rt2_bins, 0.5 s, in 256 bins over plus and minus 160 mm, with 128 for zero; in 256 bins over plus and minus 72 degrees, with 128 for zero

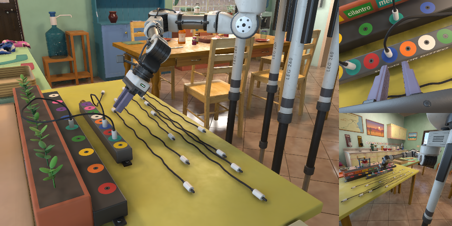R 795 30 98, 62 -9 -78, -12 -99 2, 23. Base. Camera 1079 862 434, -46 -80 -38, -87 49 1

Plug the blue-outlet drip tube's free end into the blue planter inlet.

0 103 51 141 109 171 154 201 128 128 128
